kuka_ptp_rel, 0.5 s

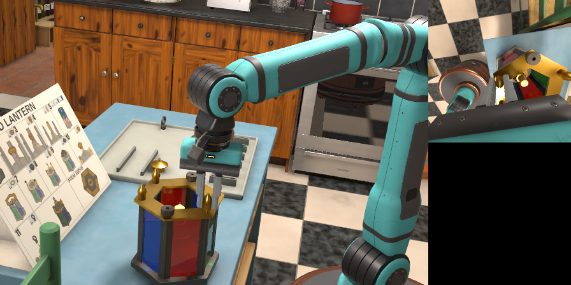R joints -20 -4 104 0 80 128, 576 191 199, -1 0 -100, 95 -30 -1, 17. Camera 789 1118 731, -21 -89 -39, -98 19 8

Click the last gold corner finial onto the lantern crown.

PTP_REL {A1 0.06, A2 0.20, A3 1.06, A4 0.01, A5 -1.24, A6 -0.06}
GRIP(0.2)
